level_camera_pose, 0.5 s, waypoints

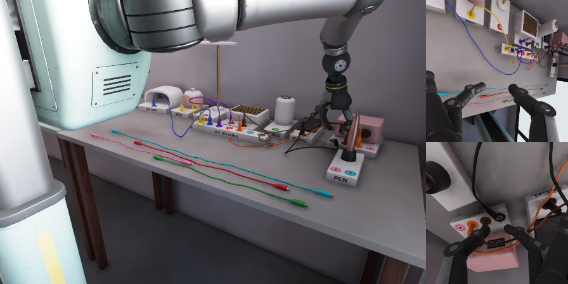R 416 316 868, 24 95 19, -63 1 77, 24, tips 0 -21 145, 23 103 129, 0 20 146, -23 102 129. L -275 156 1056, 56 83 1, 73 -48 -48, 40, tips 0 30 145, 23 -103 129, 0 -28 146, -23 -103 129. Base. Camera 1180, 0 39 92, 100 1 0
R604579467524595519437501577024t500500500i500500500m500500500r500500500 L431539514556583501573452452040t500500500i500500500m500500500r500500500 B500500500

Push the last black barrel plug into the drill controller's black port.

R604581464507599516412498547024 Li500501500r500501500
